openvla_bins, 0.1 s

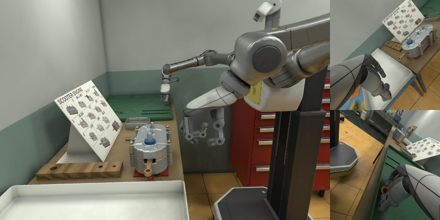R 16 -42 1669, 3 95 30, -18 30 -94, 12, tips 16 30 122, 18 71 123, 7 47 73, -11 44 65. L 88 80 541, 4 95 30, 97 4 -25, 9, tips 17 -32 122, 18 -69 123, 7 -47 80, -10 -44 71. Base. Camera 1243, -4 -95 -30

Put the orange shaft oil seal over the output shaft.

128 127 127 128 128 128 0 128 128 128 128 128 128 128 128 127 128 129 126 128 128 128 128 128 128 23 128 128 128 128 128 128 128 128 128 128 128 128 128 128 128
